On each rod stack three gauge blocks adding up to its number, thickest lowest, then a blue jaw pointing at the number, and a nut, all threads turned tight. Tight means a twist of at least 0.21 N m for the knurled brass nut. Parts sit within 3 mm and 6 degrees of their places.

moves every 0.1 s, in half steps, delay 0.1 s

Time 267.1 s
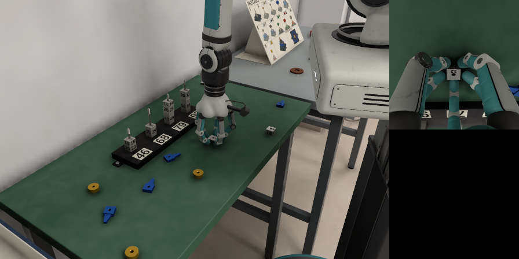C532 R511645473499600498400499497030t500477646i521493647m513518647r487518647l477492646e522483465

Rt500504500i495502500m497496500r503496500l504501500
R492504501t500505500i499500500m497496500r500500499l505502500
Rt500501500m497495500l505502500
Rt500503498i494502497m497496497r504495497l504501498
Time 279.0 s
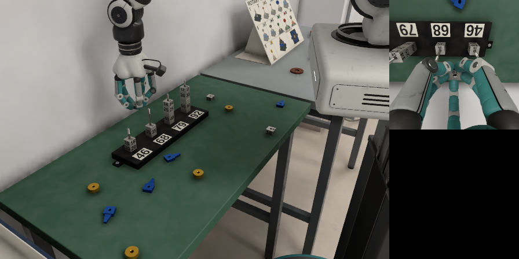C532 R456614467500600501400500497022t500486646i513495645m511517647r486518647l484496646e518476445

R478530463
R490518484498502501500t499511494r514479485
hold
hold
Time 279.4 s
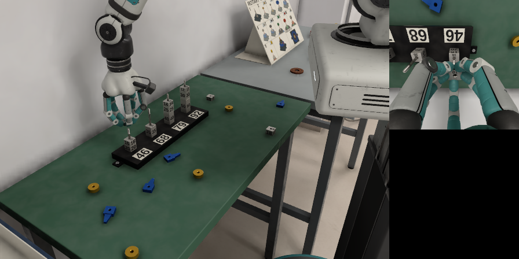C532 R451619458500600500400500498022t500486646i514495645m511517647r486518647l484496646e514480441

Rt499511494i492512494m485481486l519510487
R497506499
R501512497500498500500
R504518499500496500500t499511494r515479485
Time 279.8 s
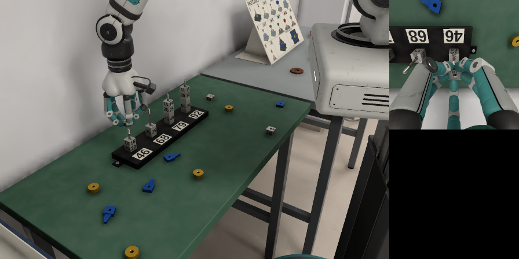C532 R451619458500600500400500498022t500486646i514495645m511517647r486518647l484496646e514480441

R504520499t499511494
R499518498502498499500t499511495
R497516497t499511494
R497514497t499511494l519510486
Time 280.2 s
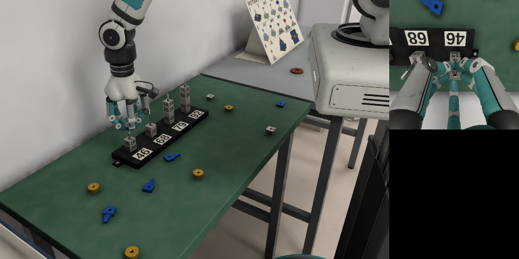C532 R453623458500600500400500496022t500486646i514495645m511517647r487518647l484496646e513482441

Rt499511494i492511494
Rt498510494m485481485
Rt498510494
Rt498510494
R497506499t498510494l519510487
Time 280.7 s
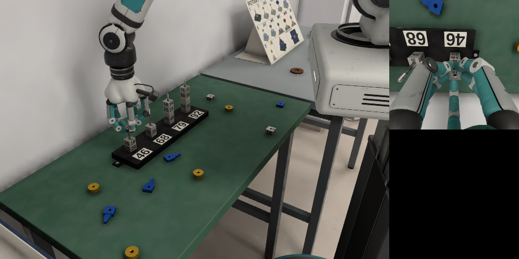C532 R452624458500600500400500496022t500486646i514495645m511517647r487518647l484496646e512483441

R497516499t498510494r515479484
R497526499t498510495
R497532499t498510495
R497532499t498510495
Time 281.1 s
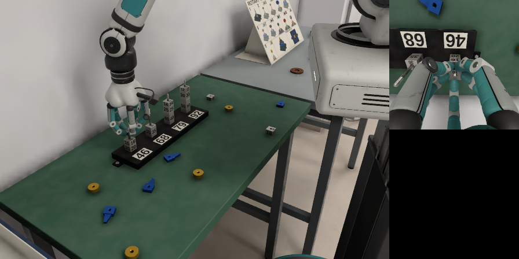C532 R452628458500600500400500496022t500485646i514495646m511517647r487518646l484496646e511484442

R497526499t498510495l519511487
R497516499t498510495
R497508499t498510495m484481485
Rt498510494
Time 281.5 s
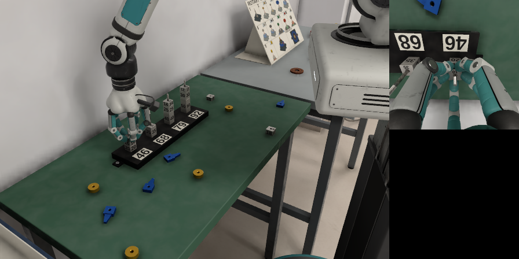C532 R452632458500600500400500496022t500485646i514495646m511516647r487518646l484496646e509488442

Rt498510495
Rt498510495
Rt499507496i494508496m488485489r512484489l514508491
Rt500503499i498503499m496495497r504494497l505503497
Rt500500499i501500500m500501500r500500501l499500500
Rt500499500r500501500
Ri501500500m500501500
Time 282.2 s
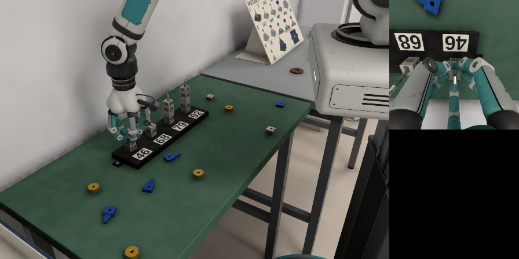C532 R452631458500600500400500496024t500485647i514494646m512517647r486519647l483495646e509488442

R497506499500502500500t500499500i501500500r500500499l500500499
R497502497t500497500i503500500m502502500r499502499l498499500
R497484497t500490500i509498500m504505499r496505499l493498500
R497462499t500488500i512497500m506508499r493509499l489496500
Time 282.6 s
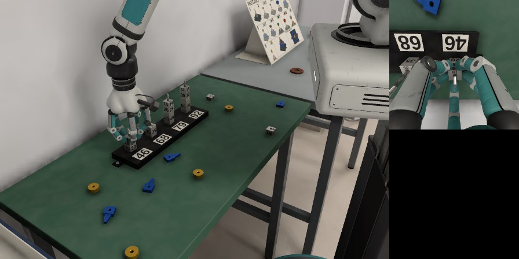C532 R452631458500600500400500497028t500482647i516494646m513519647r485521647l481495646e510488442

R500436500t500491500i509497501m504505500r495506500l492497500
R505418502m502502500r498503501
R529424511m500499501r501499501
R556444520i501500500m499498500r502498500
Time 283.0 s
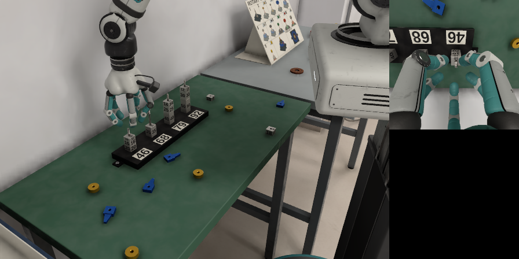C532 R454616458499600500400499497046t500472647i526491647m517525647r480527646l473492646e515478441

R575464526499500498500r502497500
R582476528r502497500
R585482529
R587486530
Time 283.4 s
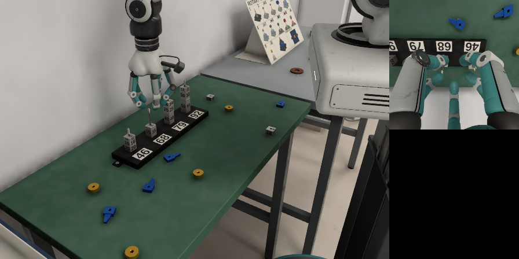C532 R471608465499600500400499497042t500472647i527491646m517523647r482524647l472492646e527466443

R587488530
R587490530
R587490530
R587492530
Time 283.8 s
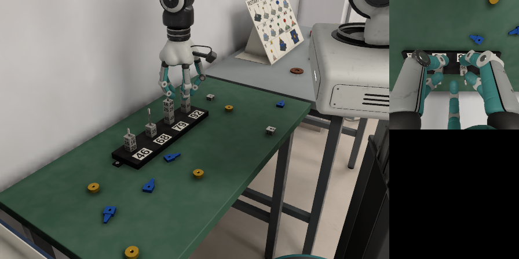C532 R491605472499600500400499497041t500472647i527491646m517523647r483523647l472492646e538458446

R587496530
R588498532
R590500531501502497500
R589500529
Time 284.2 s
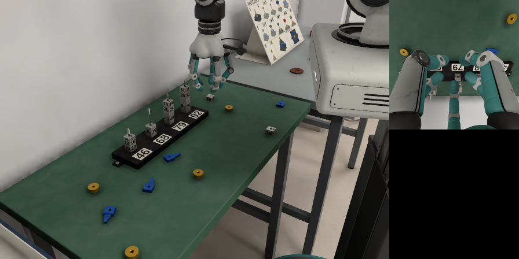C532 R511603480500600500400500497041t500472647i527491646m517523647r483523647l472492646e549453449

R587502530
R587506530
R587510530
R583512530
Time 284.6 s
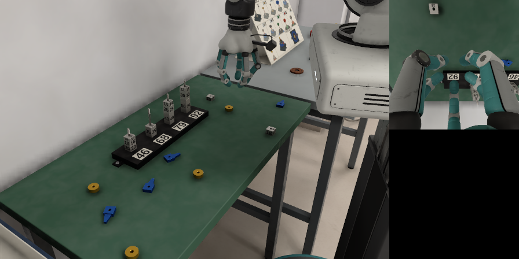C532 R531604487500600500400500497041t500472647i527491646m517523647r483523647l472492646e558450452

R566512523
R546512515
R522508507
hold
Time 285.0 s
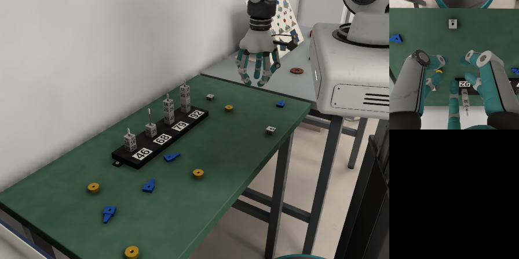C532 R544606492500600500400500498041t500472647i527491646m517523647r483523647l472492646e564449456

hold
hold
B499501500
R497502499500500500500 B491504500
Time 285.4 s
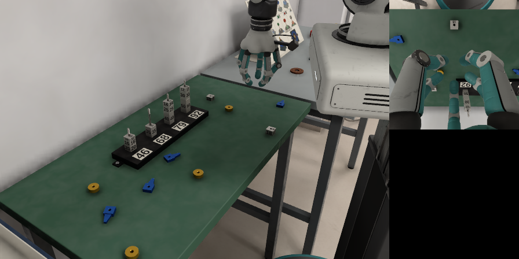C532 R544606492500600500400500498041t500472647i527491646m517523647r483523647l472492646e564449456

B478509500
B467513502
B462516506
B468515509
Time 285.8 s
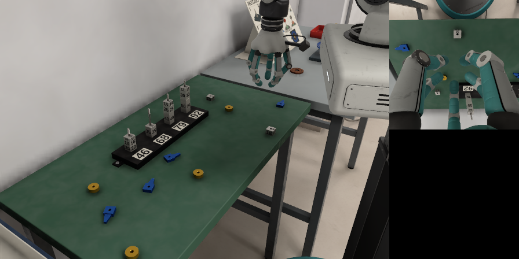C532 R553605490500600500400500499041t500472647i527491646m517523647r483523647l472492646e571449453

hold
hold
hold
hold
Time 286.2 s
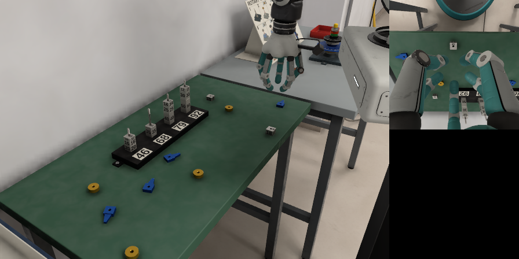C532 R557605482500600500400500497041t500472647i527491646m517523647r483523647l472492646e576449446

hold
hold
hold
hold
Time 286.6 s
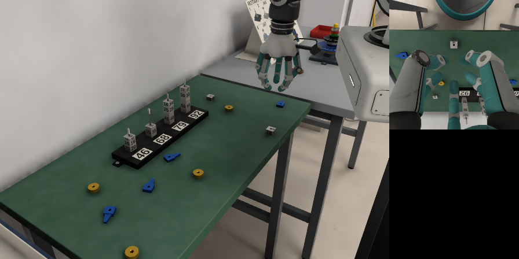C532 R557605483500600500400500497041t500472647i527491646m517523647r483523647l472492646e576449447

hold
hold
R497520497
R497540497
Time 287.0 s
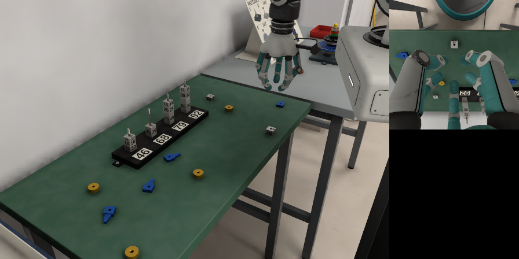C532 R557606484500600500400500498041t500472647i527491646m517523647r483523647l472492646e576449447

R497568497500500500500
R497586497499500503500
R499580496
R497560499
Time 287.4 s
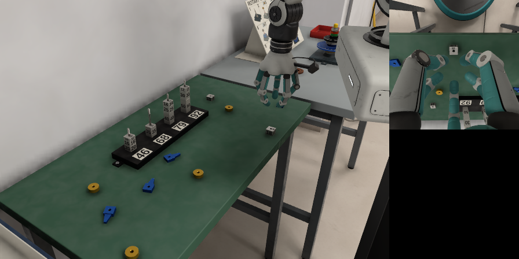C532 R557621483499600499400499498041t500472647i527491646m517523647r483523647l472492646e569458459

R494548500500502500500
R493544498
R494534500
R496520499
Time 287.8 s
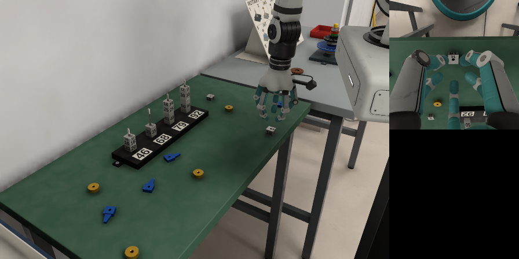C532 R557632483498600498400498498041t500472647i527491646m517523647r483523647l472492646e562467469

R497514499502500499500
R496514499
R494514500500500500500
R493512498
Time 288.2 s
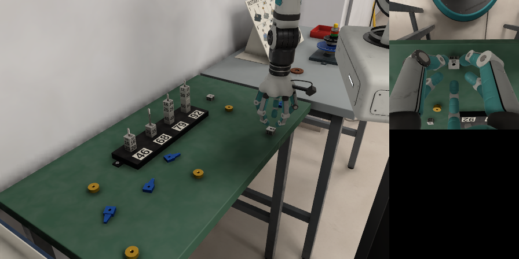C532 R558635483499600499400499498041t500472647i527491646m517523647r483523647l472492646e560471471

R493508498500500500500
hold
hold
hold
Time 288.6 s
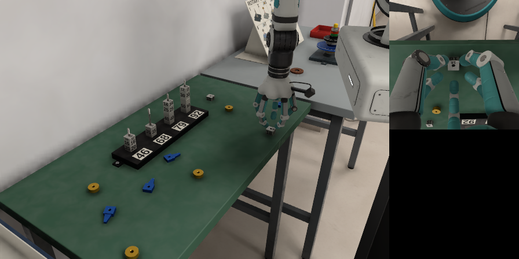C532 R557636483500600499400500498041t500472647i527491646m517523647r483523647l472492646e559473472

hold
R496500499
R496498501
hold
hold
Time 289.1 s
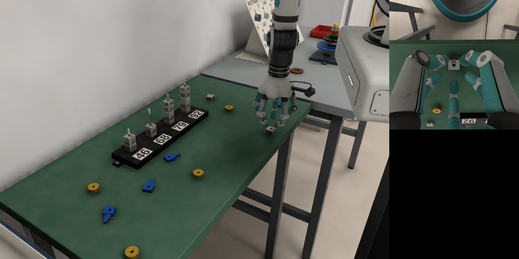C532 R557636483499600499400499498041t500472647i527491646m517523647r483523647l472492646e560472472

R494514502
R494526500497498499500
R495526498
R497518497
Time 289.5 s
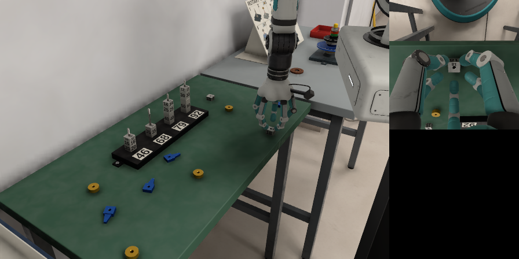C532 R557639483500600498400500497041t500472647i527491646m517523647r483523647l472492646e559475474

R499514496
R499514496498500501500
R497516497
R497516497
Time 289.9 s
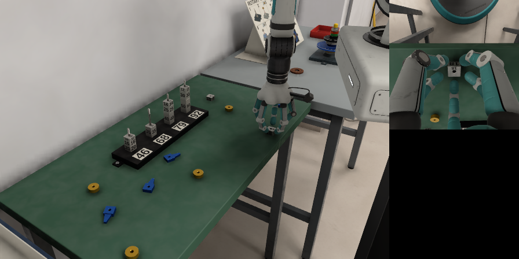C532 R558642483501600496400501497041t500472647i527491646m517523647r483523647l472492646e557477476

R497514497
R497514497
R498516494
R498512494e525512527
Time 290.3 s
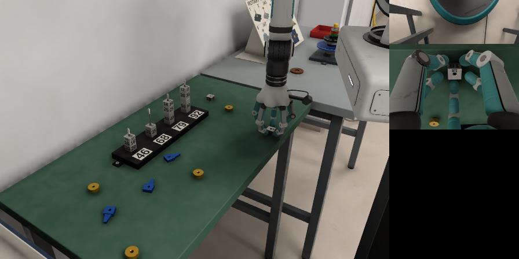C532 R557644483501600496400501497041t500472647i527491646m517523647r483523647l472492646e557480477

Re524506530
R497510499501500502500
hold
R500518494
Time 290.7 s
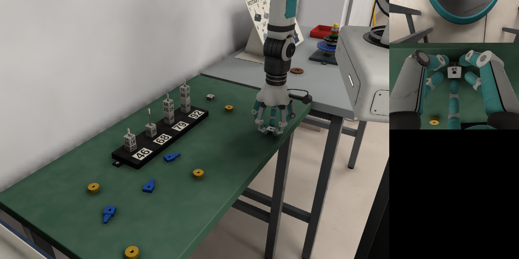C532 R557643483500600496400500498041t500472647i527491646m517523647r483523647l472492646e557479477

hold
hold
hold
hold
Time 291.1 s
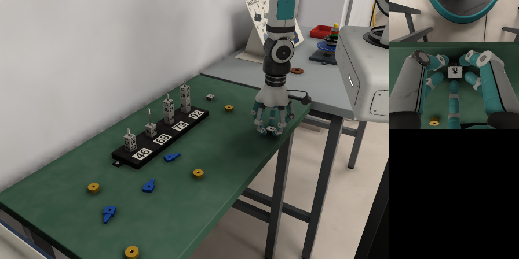C532 R557644484500600496400500497041t500472647i527491646m517523647r483523647l472492646e557480478

hold
Rt500501500r500499500
Rt500504500i496501500m498496500r503496500l504501500
Rt500505500m497496500
Rt500505500i496502500m497496500r503496500l504501500
Rt500505500i495502500m497496500r503496500l505501500
Rt500505500i495502500m497496500r503496500
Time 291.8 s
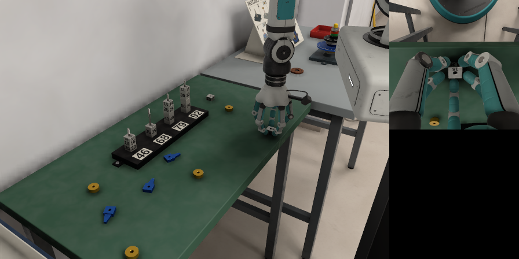C532 R557644484500600496400500497033t500476647i524492647m514520647r486520647l476492646e557480478

Rt500505500i495501500m497496500r503496500l505501500
Rt500500499i495502500m499499500r503495500l505501500
Rt500499499i495502499m500500499r501499499l505502500
Ri499500499l505502500
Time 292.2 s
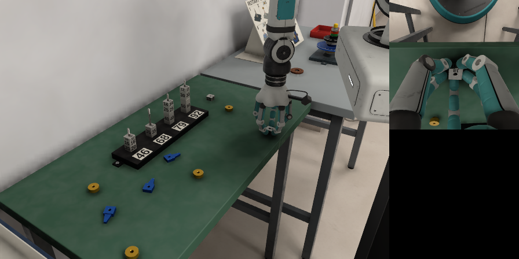C532 R557644484500600496400500497026t500479647i519494647m513518648r488517647l481493647e557480478

Ri500500499l505502500
Rt500503499i494502497m496495497r505494497l505502497
Rt500509496i485505493m491488493r509487493l512504492
Rt500512494i481507490m488484490r512484490l516505489
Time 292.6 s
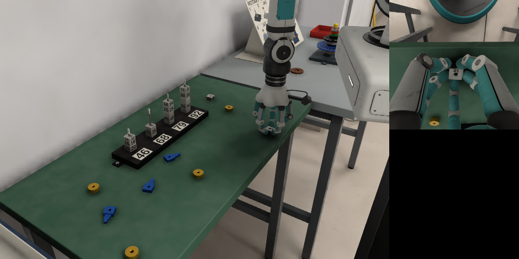C532 R557644484500600496400500497027t500479646i519493647m513518647r488516647l484495647e557480478

Rt500509495i484506491m490487492r510487491l513505491
R502506489t500509495m491487492r511487491l513506492
R502500489l513507492
R503496486503500501500i484506491m490486492
